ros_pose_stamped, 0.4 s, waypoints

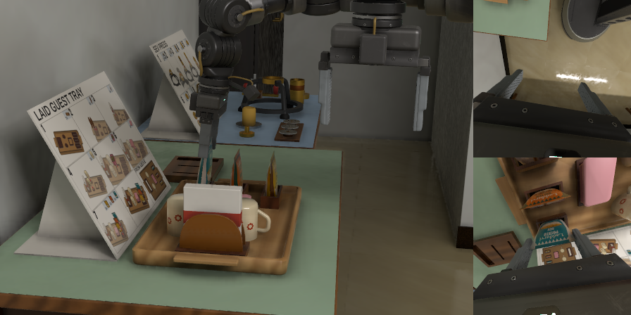R 654 -239 124, 10 4 -99, 5 100 4, 77. L 360 320 324, 0 1 -100, -99 15 0, 110. Base. Camera 439 1334 546, 9 -96 -27, -99 -10 2
right_pose: {position: {x: 0.6542, y: -0.2395, z: 0.1237}, orientation: {x: 0.025, y: 0.998, z: 0.019, w: 0.048}}
right_gripper: {position: 0.0770}
left_pose: {position: {x: 0.3599, y: 0.3198, z: 0.3237}, orientation: {x: -0.652, y: 0.758, z: 0.003, w: 0.001}}
left_gripper: {position: 0.1100}
base: {forward: 0.0000, left: 0.0000, turn_left: 0.000}

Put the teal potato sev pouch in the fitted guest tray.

right_pose: {position: {x: 0.6657, y: -0.2343, z: 0.1117}, orientation: {x: 0.024, y: 1.000, z: 0.002, w: 0.002}}
right_gripper: {position: 0.0712}
left_pose: {position: {x: 0.3593, y: 0.3215, z: 0.3232}, orientation: {x: -0.652, y: 0.758, z: 0.002, w: 0.001}}
